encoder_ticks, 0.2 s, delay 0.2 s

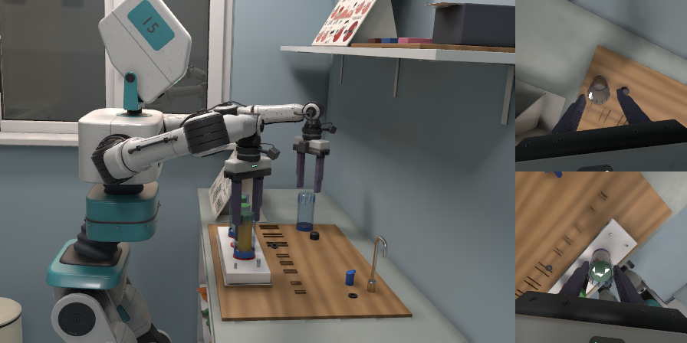R joints 117 42 -103 116 -70 86 -55, 386 -155 163, 0 1 -100, -81 -59 -1, 58. L joints 99 17 -91 41 -85 98 -123, 629 214 164, 0 0 -100, 55 -83 0, 73. Torso joints 326. Base. Camera 253 -1618 619, 11 97 -22, 99 -10 5
3376,2524,871,3366,1249,3022,1421,58,3180,2245,1010,2510,1077,3160,649,73,326,0,0,2048

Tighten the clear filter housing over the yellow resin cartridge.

3415,2508,821,3361,1272,2989,1968,52,3179,2245,1010,2507,1077,3159,647,73,326,0,0,2048
